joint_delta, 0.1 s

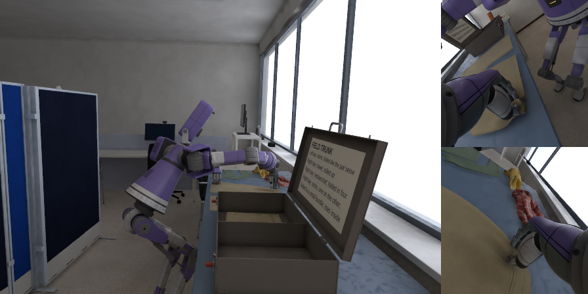R joints -44 143 59 65 123 -36 -22, 697 -210 16, 1 0 -100, 81 58 1, 20, tips 15 30 124, 21 65 126, 4 65 125, -12 65 122. L joints 101 50 -65 107 109 -81 -61, 434 114 15, 0 0 -100, 41 91 0, 13, tips 16 -36 123, 21 -63 124, 4 -65 124, -12 -63 122. Torso joints 283. Base. Camera -756 -1610 543, 58 81 -12, 82 -58 3

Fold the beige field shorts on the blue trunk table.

R497497497502499498500480t502522493i499488496m500494498r500495500 L498497498500496502502487t504470485i499516494m500508497r500501500 B500500500
